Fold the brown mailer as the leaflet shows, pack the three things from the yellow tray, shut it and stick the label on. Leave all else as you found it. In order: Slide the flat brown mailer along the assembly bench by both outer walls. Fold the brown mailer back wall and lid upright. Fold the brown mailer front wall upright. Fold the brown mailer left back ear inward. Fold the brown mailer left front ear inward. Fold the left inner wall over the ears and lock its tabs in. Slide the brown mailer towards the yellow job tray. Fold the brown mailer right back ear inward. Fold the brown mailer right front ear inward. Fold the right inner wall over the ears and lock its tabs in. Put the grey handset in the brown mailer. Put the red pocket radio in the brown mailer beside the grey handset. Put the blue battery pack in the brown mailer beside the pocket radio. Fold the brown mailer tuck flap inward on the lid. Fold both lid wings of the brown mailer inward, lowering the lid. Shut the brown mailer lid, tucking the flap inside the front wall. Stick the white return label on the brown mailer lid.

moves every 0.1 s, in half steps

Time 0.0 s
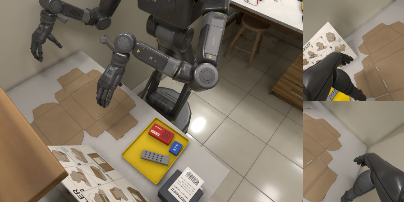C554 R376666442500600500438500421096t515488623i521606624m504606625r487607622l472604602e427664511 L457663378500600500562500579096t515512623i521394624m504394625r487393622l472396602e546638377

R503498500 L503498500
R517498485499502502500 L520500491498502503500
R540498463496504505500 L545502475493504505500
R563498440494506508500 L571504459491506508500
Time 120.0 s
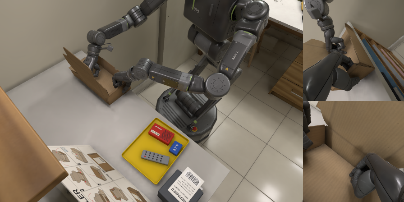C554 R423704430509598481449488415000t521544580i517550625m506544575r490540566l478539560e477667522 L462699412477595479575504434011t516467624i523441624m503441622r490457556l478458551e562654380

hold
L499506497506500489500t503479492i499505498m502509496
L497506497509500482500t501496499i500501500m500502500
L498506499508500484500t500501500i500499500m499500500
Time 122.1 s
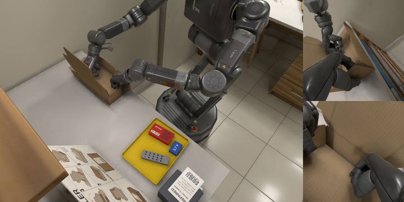C554 R424704431508598481449488415000t521544580i517552626m506544575r490540566l478539560e477667521 L460701412483597482575501434019t516471625i523437625m506437625r490457555l478459553e558653382

Ri498509501 Lt500492498m501498500r500502506l501501502
Ri498508501 L502544488m500499500r500502507l500500502
Ri499507501 L502544488t500489498i500501500
Lt500486497i500503499m500502499r500501506
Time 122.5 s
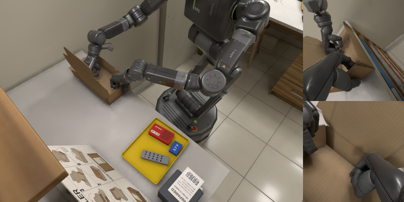C554 R424704431508598481449488415000t521544580i517552626m506544575r490540566l478539560e477667521 L460701412483597481575500434022t516473625i523436625m506436625r490458554l478460555e558653382

Lt500485496m500503499r500500504l501499498
Lm500502499
Lr500499503
Ri499507501 Lt500484496i500502500l500499498
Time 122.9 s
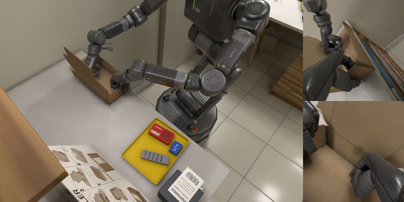C554 R424704431508598481449488415000t521544580i517551625m506544575r490540566l478539560e477667521 L460701412483597481575500434020t516473625i523437625m506438624r490457553l479459553e558653382

L505532487t500482495i499503499m500502499
Ri499506501 L505524487t501480495i499504499m500503499r500500503
Ri499506501 L504516489t501481495m500502499l500500499
L504508489
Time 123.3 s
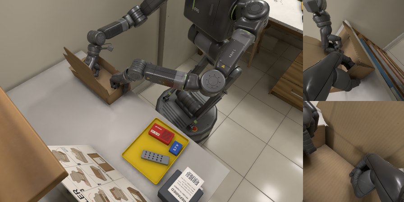C554 R423704430508598481449488415000t521544580i517550625m506544575r490540566l478539560e477667521 L460701412485597481575499434018t516471625i523439624m506439623r490457554l478458552e558653382

Lt500483496i500502500m500501500
Lt500486496i500501500m500500501
L502510490t500488497m500499501
Ri498508501 Lt500490498i500499500m500498501l501500501
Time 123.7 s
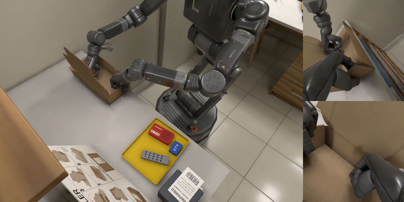C554 R423704430509598481449488415000t521544580i517549625m506544575r490540566l478539560e477667521 L460701412485597481575499434017t516471625i523438625m506439624r490456555l478458551e558653382

Lt500492498r500501503l501501502
Ri498508501 L501508492t500493498i500499500m500498500r500502505l501501503
Ri498509502 L501506492t500494498i500499500r500502506l501501503
L501504492m500499500r500502506l501501503
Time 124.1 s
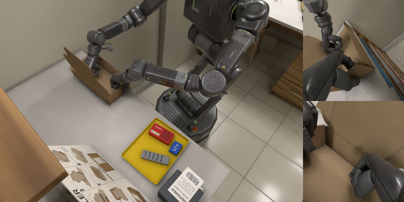C554 R423704430509598481449488415000t521544580i517549625m506544575r490540566l478539560e477667521 L460700411485597482575500434020t516470625i523436625m506436625r490457557l479459554e558653382

Lt500494499i500502500r500502506l500501503
Ri498510502 L498506493t500490498i500505499m500503500r500501503l500500501
Lt500487497i499508498m500505499r499500501l500499498
Ri498510502 Lt500488497i499506498m500504499r499499499
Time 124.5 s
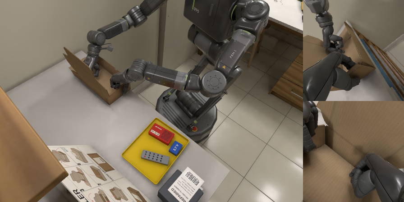C554 R423704430509598481449488415000t521544580i517550625m506544575r490540566l478539560e477667521 L461700411485597482575500434016t516469625i523438625m506437625r490458559l478460555e558652381

Lt500490497i500502499m500501499r500499498
Lt500493498i500499500m500498500r500500499l500499498
Ri498511502 L500506496t500494498r500501501l500500499
L500504496t499495499m500498501r500502502l501501501
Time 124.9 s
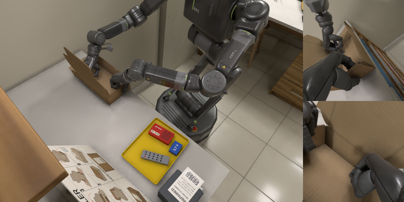C554 R423704430509598481449488415000t521544580i517550625m506544575r490540566l478539560e477667522 L461700411485597483575500434016t516468625i523438625m506437624r490457557l478459553e558652381

L499502497r500502503
L499500497t499493499i500502500m500501500r500501502
Lt499493498r500500501
Lt500495499i500501500m500501500
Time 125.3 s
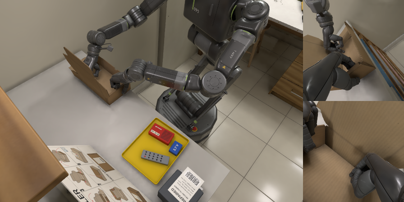C554 R423704430509598481449488415000t521544580i517550625m506544575r490540566l478539560e477667522 L461699411485597483575500434017t516468625i524437625m506436625r490458559l479460554e558652381

Lm500499500r500500501
Lt499496499r500501502l500500501
L499502497t499497499i500499500r500501503l500500502
Ri498512502
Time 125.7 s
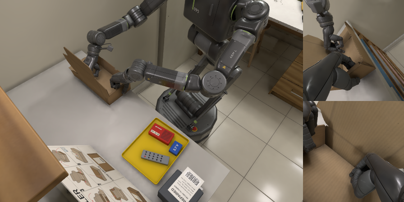C554 R423704430509598481449488415000t521544580i517550625m506544575r490540566l478539560e477667522 L461699411485597483575500434018t516468625i524436625m506435625r490459559l479460555e559652381

L499502497497502501500t500493498i499504499m500502499r500501504l500500502
L503500499491506507500t501482494i498511496m499508497r500500502l501500500
L504500500488508510500t503470488i498517494m499514494r500499500l500500499
L504500501t503467484i498517493m499514493r500499497l501499498
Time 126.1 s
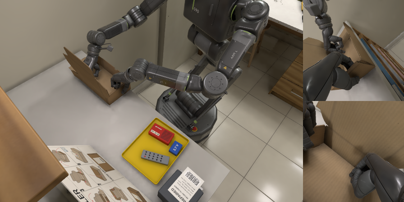C554 R423704430509598481449488415000t521544580i517549625m506544575r490540566l478539560e477667522 L461699410480596478573500432008t516464624i523441623m506441623r490459561l479460556e560653380

L501498503499502504500t502471486i499512495m500509496l500499498
L499498504t502471485i498511495r500499497l501499498
Ll500500498
Li498512495r500499497l500499498
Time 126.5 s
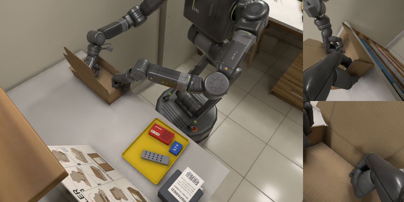C554 R423704430509598481449488415000t521544580i517549625m506544575r490540566l478539560e477667522 L461699410479595477573500431004t516461623i522443623m506442622r490457558l479459553e561653380

Ri498513502 Lt502472486m499508496l500500498
Ll500499498
hold
hold
L499498504507500505500
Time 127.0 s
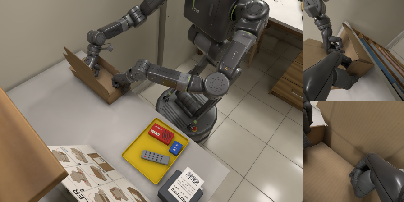C554 R423704430509598481449488415000t521544580i517549625m506544575r490540566l478539560e477667522 L462699410479595477573500431004t516461623i523443623m505442622r490457556l478458551e561653380

L499496502511500510500
Ri498514502 L502496501514500514500
L503496499513500516500
L503496499513500516500
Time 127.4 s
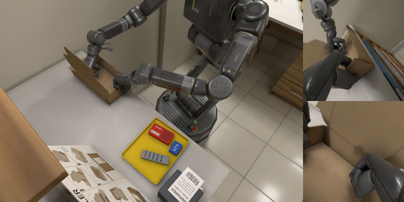C554 R423704430509598481449488415000t521544580i517549625m506544575r490540566l478539560e477667522 L462699410471594485572512432004t516461623i523443623m505442623r490456556l478458551e566656379

L503496499514500514500
L503496497516500514500
L503496497514500514500
L501496496509500510500t502473486i498513494m500511494
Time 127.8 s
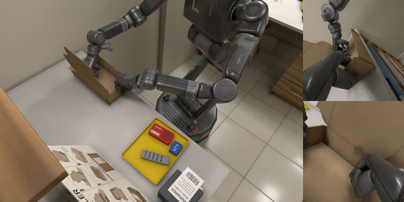C554 R423704430509598481449488415000t521544580i517549625m506544575r490540566l478539560e477667522 L462699410462592494570525433004t516461623i523442624m505441624r490456557l478458551e571659378

L501496498t502471486i497516493m500514493
hold
L501496498502498501500
hold
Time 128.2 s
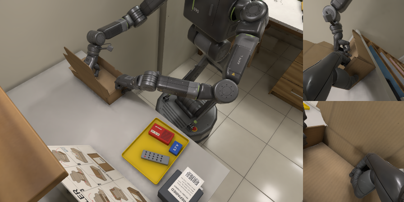C554 R423704430509598481449488415000t521544580i517549625m506544575r490540566l478539560e477667522 L462699410460592495570527434004t515461623i522442624m506441624r490456557l478458551e572660378

hold
L500498500496500494500
L498500499490500488500
L497502501485500484500
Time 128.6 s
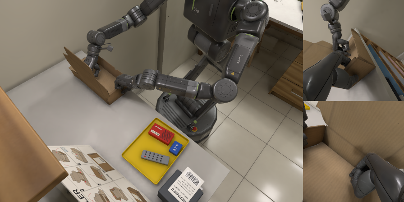C554 R423704430509598481449488415000t521544580i517550625m506544575r490540566l478539560e477667522 L462699410464593492571522433004t515460623i522442624m506441624r490457556l478458551e570658378

L499504502485500484500
L499506502485500484500
L499508502487500484500
L500508500492500488500
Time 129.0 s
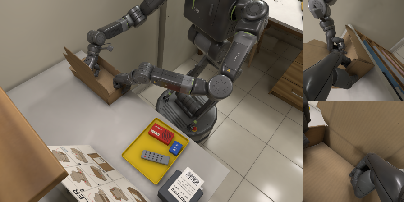C554 R423704430509598481449488415000t521544580i517550625m506544575r490540566l478539560e477667522 L462699410474595482573507431003t515460623i521442624m506442623r490457556l478458551e564655379

hold
hold
L499506497504500489500t502478491i499513495m499510496
L497504497507500481500t500492498i500504499m500503499
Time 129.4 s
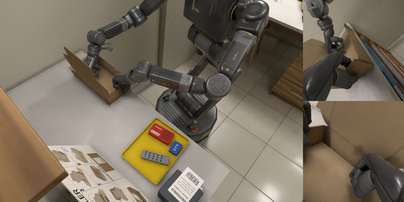C554 R423704430509598481449488415000t521544580i517550625m506544575r490540566l478539560e477667522 L462699410476595480573504432003t515460623i521442624m506442623r490457556l478458551e562654380

L499504497506500485500t500501500i500499500m500499500
L501504498503500492500i500498500m501498500
Lt500501499i500498500m500498500
hold
